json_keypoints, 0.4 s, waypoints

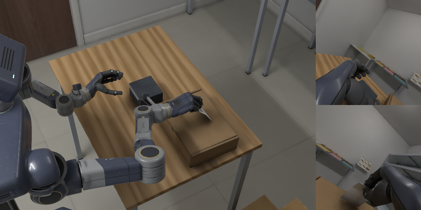R 700 7 167, 74 -2 -68, 68 -3 74, 0, tips 15 39 123, 23 51 125, 6 52 124, -10 43 56, -22 42 51. L 467 236 182, 91 -35 -21, -39 -89 -23, 70, tips 15 -4 125, 21 -89 126, 4 -89 126, -13 -89 122, -28 -91 108. Base. Camera 98 -898 1380, 29 60 -75, 90 -43 0
{"right": {"points": [612.0, 9.7, 248.1, 693.6, 7.1, 159.6, 707.1, 6.5, 174.4], "thumb": [14.8, 39.5, 123.3], "index": [22.9, 50.6, 124.9], "middle": [5.8, 52.0, 124.0], "ring": [-10.1, 43.3, 55.8], "little": [-21.9, 41.9, 50.7]}, "left": {"points": [357.2, 277.7, 207.9, 449.0, 195.8, 172.0, 484.4, 275.7, 192.7], "thumb": [15.3, -3.9, 124.6], "index": [21.4, -88.7, 125.7], "middle": [3.8, -88.8, 125.6], "ring": [-13.0, -89.2, 121.6], "little": [-27.6, -91.3, 108.2]}, "base": [0.0, 0.0, 0.000]}

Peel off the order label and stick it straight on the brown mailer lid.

{"right": {"points": [592.8, 9.7, 217.8, 674.6, 7.4, 129.5, 688.1, 6.6, 144.3], "thumb": [15.0, 46.4, 121.2], "index": [21.9, 46.3, 123.2], "middle": [5.4, 49.6, 122.2], "ring": [-10.2, 43.6, 55.6], "little": [-21.5, 41.9, 50.6]}, "left": {"points": [357.2, 277.4, 208.1, 448.9, 195.5, 172.1, 484.4, 275.3, 192.9], "thumb": [15.4, -4.7, 124.6], "index": [21.4, -88.9, 125.7], "middle": [3.9, -88.8, 125.6], "ring": [-12.9, -89.4, 121.6], "little": [-27.5, -90.9, 108.2]}, "base": [0.0, 0.3, 0.000]}
